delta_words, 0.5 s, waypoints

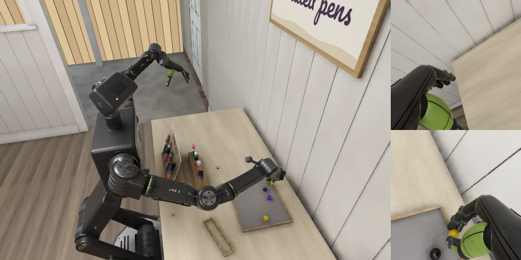R 323 988 831, 0 100 0, 64 0 77, 10, tips 15 35 124, 24 58 125, 7 63 125, -10 40 61, -21 39 55. L -132 688 1325, 0 100 0, -96 0 -30, 96, tips 15 12 123, 21 -106 124, 4 -106 125, -13 -107 122, -28 -104 102. Base. Camera 1035, -3 62 79, 100 5 0

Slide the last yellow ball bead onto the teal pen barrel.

R left 79 up 47 away 43 ccw 12 close 10t501507498i500498499m500495498r500502497l500502498 L right 0 tipaway 0t500500500 B500500500
